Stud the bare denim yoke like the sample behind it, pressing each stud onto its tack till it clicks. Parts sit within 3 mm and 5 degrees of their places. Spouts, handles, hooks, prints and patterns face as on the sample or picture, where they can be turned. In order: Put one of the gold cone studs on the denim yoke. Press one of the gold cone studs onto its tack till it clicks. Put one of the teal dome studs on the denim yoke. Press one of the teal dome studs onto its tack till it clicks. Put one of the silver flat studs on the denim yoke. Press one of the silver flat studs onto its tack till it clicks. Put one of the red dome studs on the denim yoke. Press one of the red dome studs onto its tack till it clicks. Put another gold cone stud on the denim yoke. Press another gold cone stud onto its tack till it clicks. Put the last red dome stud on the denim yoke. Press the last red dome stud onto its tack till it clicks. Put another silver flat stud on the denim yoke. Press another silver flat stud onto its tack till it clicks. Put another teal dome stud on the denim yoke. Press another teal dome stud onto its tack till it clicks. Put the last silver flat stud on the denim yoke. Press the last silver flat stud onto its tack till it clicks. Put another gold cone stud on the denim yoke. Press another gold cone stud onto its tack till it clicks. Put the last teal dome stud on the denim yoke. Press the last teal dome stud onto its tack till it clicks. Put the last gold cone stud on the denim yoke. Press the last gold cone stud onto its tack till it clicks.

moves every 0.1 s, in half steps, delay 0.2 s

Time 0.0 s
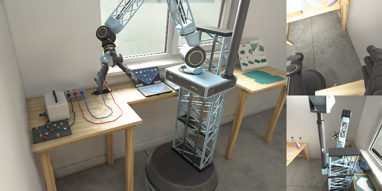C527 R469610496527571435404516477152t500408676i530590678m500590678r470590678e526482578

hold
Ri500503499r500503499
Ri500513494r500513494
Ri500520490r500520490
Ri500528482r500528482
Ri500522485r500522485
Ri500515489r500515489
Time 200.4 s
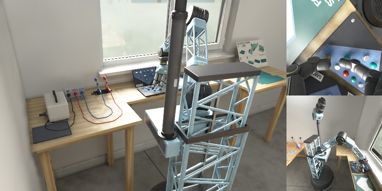C527 R538685667498600496465495406016t500481652i530624657m500521661r470625657e575540590

R496476493t500494509
hold
Rt500501499
Rt500503497
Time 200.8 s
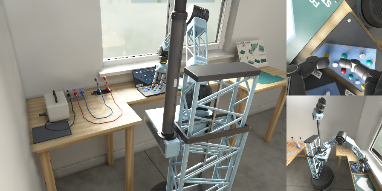C527 R537682666498600494465494406023t500475661i530624657m500521661r470625657e575539588

Rt500503496
R500490500t500499498m500503500
R500476500t500495499m500506500
R501454496506500500500t500491500m500509500
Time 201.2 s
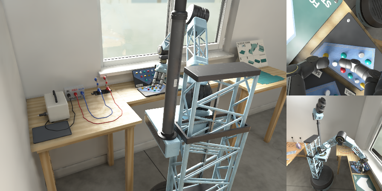C527 R537682666498600494465493406021t500477658i530624657m500521661r470625657e575539588

R500434489511500500500
R502420482521502502500
R502416476531502503500
R505420470537500504500
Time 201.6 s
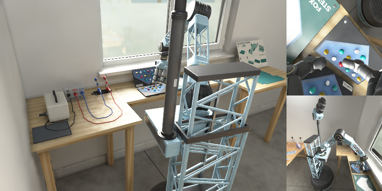C527 R538670664497600501465500406037t500469658i530624657m500529661r470625657e576530579

R506424463538500505500t500499500m500501499
R508438453538500505500
R511460437538500505500
R510480429532500502500
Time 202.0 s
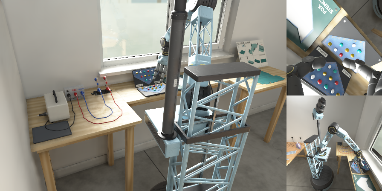C527 R539655658494596527464523410039t500468658i530624657m500530660r470625657e574514556

R510492435521500502500
R506498458510500502500
R506502480
hold
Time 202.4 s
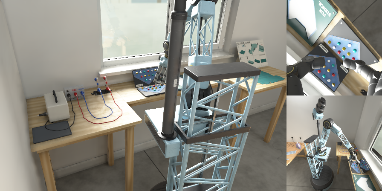C527 R541652646493590543463538415040t500467658i530624657m500531660r470625657e570507539

hold
hold
hold
hold
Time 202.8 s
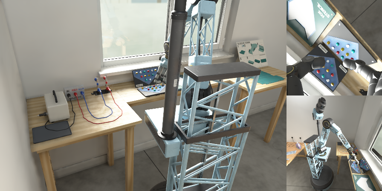C527 R541652646492590543463538415040t500467658i530624657m500531660r470625657e570506539

hold
hold
hold
hold
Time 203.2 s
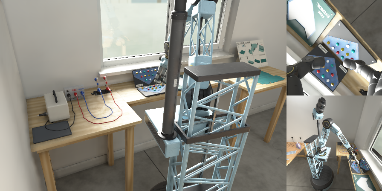C527 R541652646492590543463538415040t500467658i530624657m500531660r470625657e570506539

hold
hold
hold
hold
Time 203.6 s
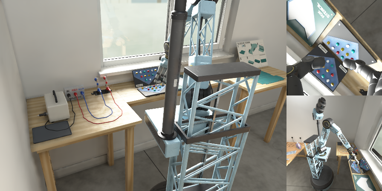C527 R541652646492590543463538415040t500467658i530624657m500531660r470625657e570506539

done
